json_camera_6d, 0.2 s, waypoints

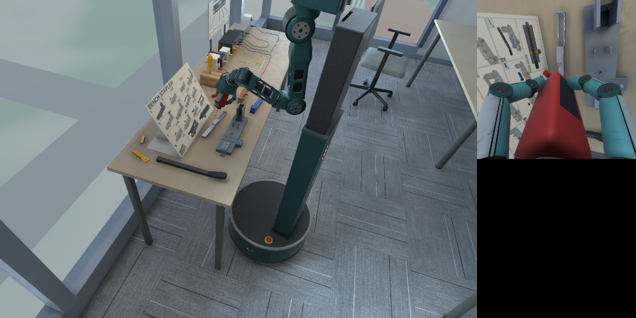R -86 -284 1417, -32 50 81, 47 82 -32, 41, tips 0 -27 151, 24 14 152, -28 16 153. Base. Camera 1024, 7 -69 -72
{"arm": {"position": [-0.086, -0.284, 1.417], "rotation": [0.822, -0.280, 0.496, 0.473, 0.821, -0.321], "gripper": 0.041, "thumb": [0.000, -0.027, 0.151], "index": [0.024, 0.014, 0.152], "middle": [-0.028, 0.016, 0.153]}, "base": [0.000, 0.000, 0.000]}

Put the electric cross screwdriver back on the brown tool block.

{"arm": {"position": [-0.089, -0.328, 1.450], "rotation": [0.860, -0.178, 0.478, 0.357, 0.880, -0.314], "gripper": 0.027, "thumb": [0.000, -0.004, 0.141], "index": [-0.004, -0.003, 0.135], "middle": [0.004, -0.002, 0.135]}, "base": [0.000, 0.000, 0.000]}
